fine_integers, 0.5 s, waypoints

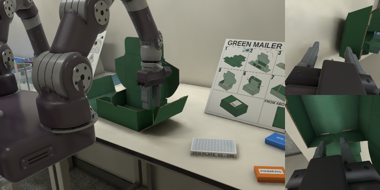R 450 -99 81, -7 0 -100, 99 -7 -7, 39. L 432 265 77, 35 -62 -71, -4 -76 64, 70. Base. Camera -295 -754 448, 69 65 -32, 67 -74 -6
44986,-9864,8134,-22616,-21020,794,3924,43157,26450,7654,23997,1093,4538,6955,0,0,0

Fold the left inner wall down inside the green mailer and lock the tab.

44945,-9841,7373,-22594,-20986,850,4038,43153,24579,7542,24058,909,4237,6107,13,-6,-1
